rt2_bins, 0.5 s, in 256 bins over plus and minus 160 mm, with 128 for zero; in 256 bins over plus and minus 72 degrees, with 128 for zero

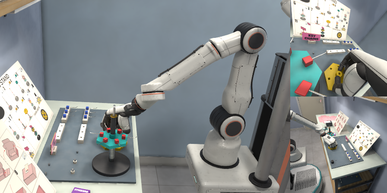R 529 -7 24, 12 12 -99, 70 -71 0, 8, tips 24 45 155, 25 87 157, 9 62 105, -14 57 94, -30 56 84. Base. Camera 543 1111 721, -11 -91 -40, -99 8 9

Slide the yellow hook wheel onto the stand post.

0 128 127 136 128 128 128 255 129 138 125 130 119 125 128 128 121 128 128 123 129 129 124 128 128 128
